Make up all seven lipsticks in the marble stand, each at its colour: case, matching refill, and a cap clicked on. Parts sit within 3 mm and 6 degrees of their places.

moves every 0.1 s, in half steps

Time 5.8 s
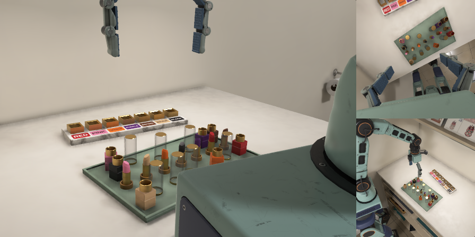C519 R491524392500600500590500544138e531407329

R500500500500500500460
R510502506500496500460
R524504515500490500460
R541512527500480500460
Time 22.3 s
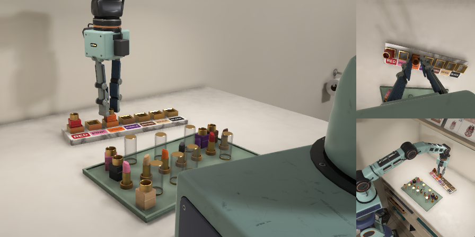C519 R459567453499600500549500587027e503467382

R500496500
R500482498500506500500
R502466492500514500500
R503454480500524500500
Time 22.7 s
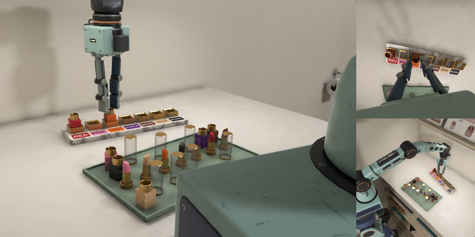C519 R459563452499600500554500584027e503464381

R507450466498534500500
R509456452498538500500
R510468442500536500500
R510480436500536500500
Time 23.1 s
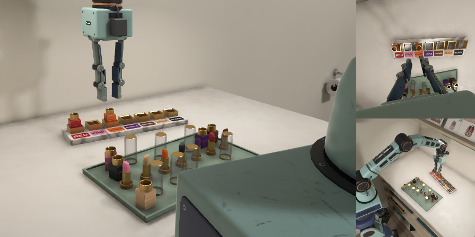C519 R461554443499600501574500568027e504449374

R512486434498536500500
R512494436498536498500
R510498434498536498500
R512502434498536500500
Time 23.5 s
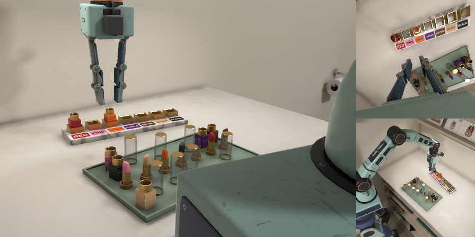C519 R464552428499600500589500545027e505437364

R512506434500536500500
R512510434500536500500
R510512434498536500500
R512516436498536498500
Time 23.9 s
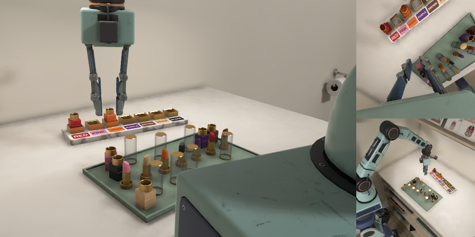C519 R466554413499600501598501518027e505429355

R510518438498534498500
R508520448498528500500
R507518462500522500500
R505516476500512500500
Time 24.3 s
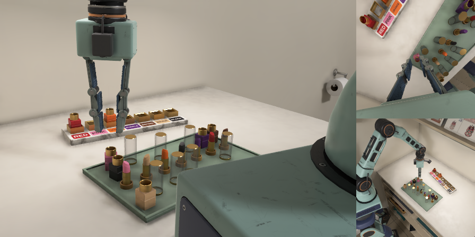C519 R469558402499600500600501496027e503426350

R502514486
hold
R500502498
hold
hold
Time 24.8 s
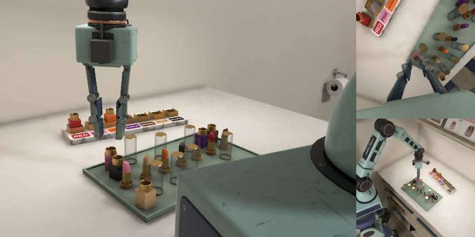C519 R469560400499600500600501495027e503426350

hold
R502510500
R502522500
R502532498
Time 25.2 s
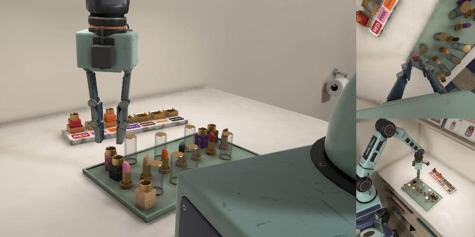C519 R469563400499600500600501495027e502427351

R500536500
R500528500
R500516500
R500506500
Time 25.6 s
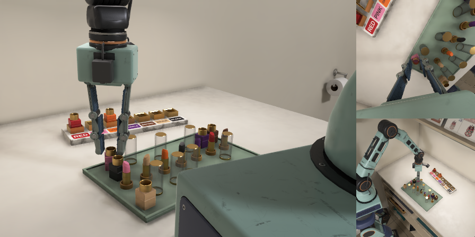C519 R469568400499600500600501495027e500430353

R500502500
hold
R500500500500500500489
hold
R500502500
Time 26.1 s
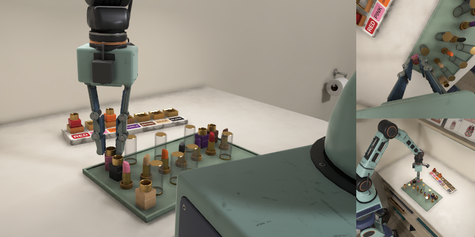C519 R469568400499600500600501495020e500430353

hold
hold
hold
R500478500
R500454502
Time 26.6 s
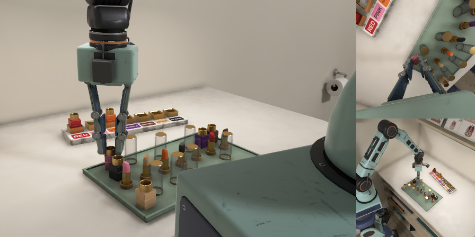C519 R469567400499600500600501495020e501429353

R496432510500498500500
R491428524500494498500
R479450551498488498500
R468480575498484500500e485532534
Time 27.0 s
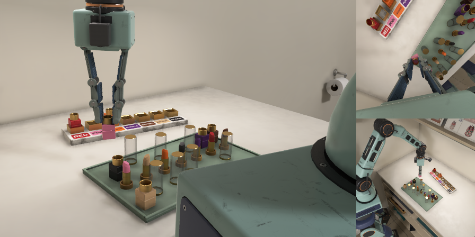C519 R467553406500600500600500500020e503426350

R465500589500482500500
R465504591502480500500
R467508589502480502500
R465514587502480502500
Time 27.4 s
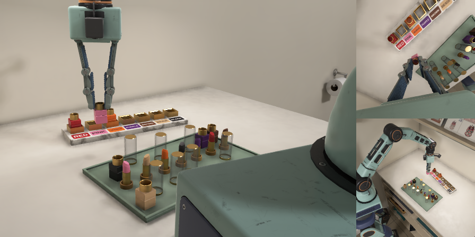C519 R459553425500600499599500514020e499438362

R465518589502480502500
R466520585502480502500
R472522571502484502500
R478522555502488502500
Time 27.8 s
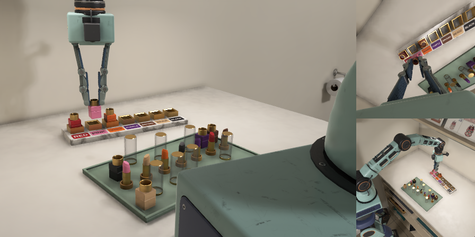C519 R452558443500600499596500528020e496457374

R485516532
R494510516502498500500
R498504506
R498502500
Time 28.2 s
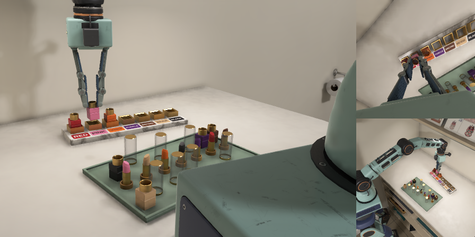C519 R450560448500600500595501531020e495465377

hold
hold
hold
R500504500
R500508500500502500500
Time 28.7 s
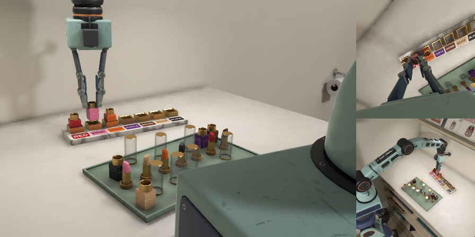C519 R450561447500600500595500531020e495465376

R500514500
R500518500
R500520500
R500518500
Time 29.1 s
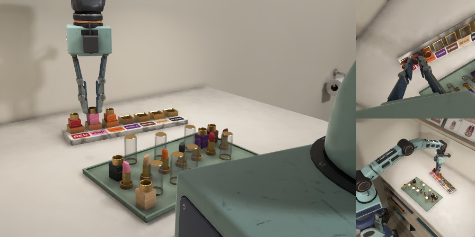C519 R450564447500600500595500530020e495466377

R500514500
R500508500
R500504500
hold
hold
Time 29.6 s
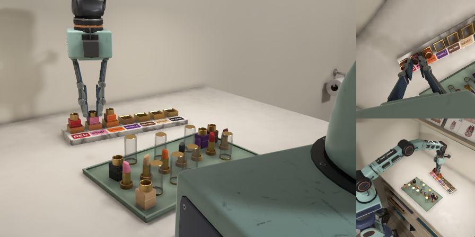C519 R450566447499600500595501530020e495467377

R500502500500500500510
R500502500500500500507
hold
hold
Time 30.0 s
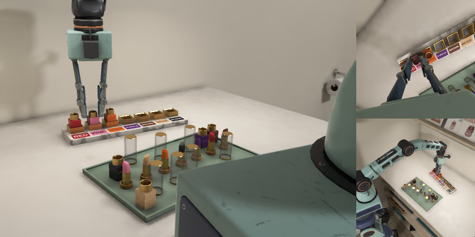C519 R450567447499600500595501530027e494467377

R502488498500502500500
R508466498500504500500
R532452491502510500500
R568454482506520500500
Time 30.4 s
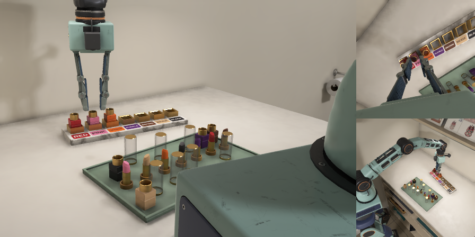C519 R453561447499600501596500526027e496460375

R593466473508526500500
R603476471508528500500
R603488469506528500503
R603496469506528498500
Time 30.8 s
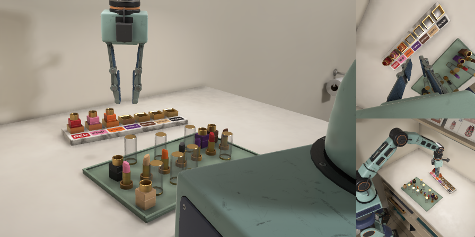C519 R474555441499600507600500506028e505439367

R603500469506528498500
R605502469506528498500
R603506471506528498500
R601510469508528500500
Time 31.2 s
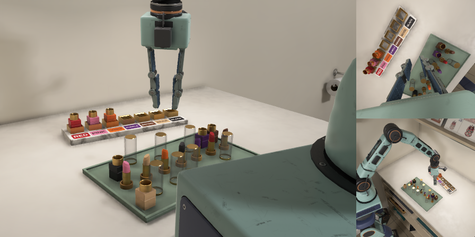C519 R497556434502599513599500485030e512429361

R591512473506526500500
R577514478504522498500
R554514484502514498500
R528512491
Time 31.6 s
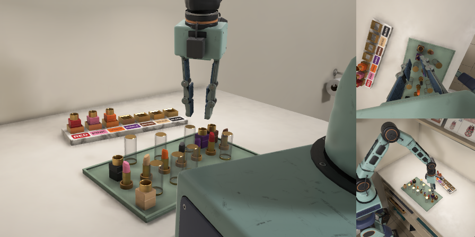C519 R513559430504599516595501469030e517425359

R512508498
hold
hold
hold
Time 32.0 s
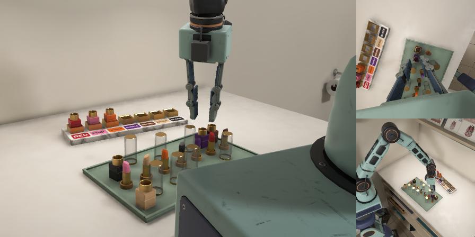C519 R515560429505599516595501469030e517426359

R500500500
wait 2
R500510498
R500520498
R502532500
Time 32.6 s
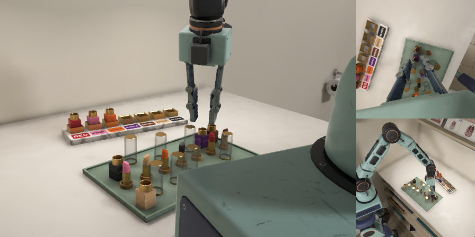C519 R515562429505599516595500469030e517427360

R502536500
R500528500
R500516500
R500508500
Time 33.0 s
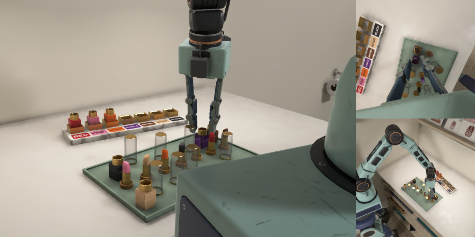C519 R515568429505599516595500469030e516430364

hold
hold
R500500500502500500487
hold
